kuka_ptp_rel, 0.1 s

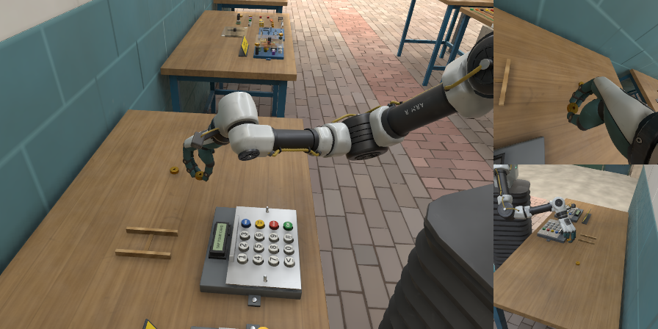R joints 7 42 101 10 -86 60, 441 -520 84, 1 0 -100, 56 -83 1, 17, tips 15 29 124, 23 61 125, 6 62 125, -10 40 58, -21 40 53. Torso joints 402. Base. Camera 566 179 608, -27 -77 -58, -95 32 2

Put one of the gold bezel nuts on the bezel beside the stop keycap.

PTP_REL {A1 -3.87, A2 0.71, A3 5.08, A4 -0.19, A5 -2.04, A6 3.70}
GRIP(2.2)
